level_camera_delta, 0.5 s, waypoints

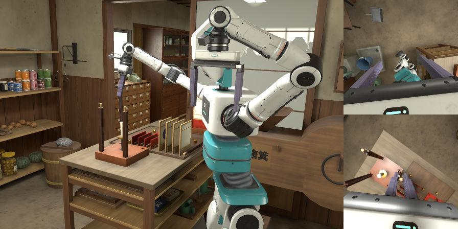R -287 267 1683, -20 98 2, 4 -1 100, 19. L 137 173 915, 0 100 0, -88 0 47, 128. Base. Camera 604, 1 22 98, 100 -3 0

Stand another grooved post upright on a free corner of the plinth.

R499497498498436499481 L500500500 B500500500
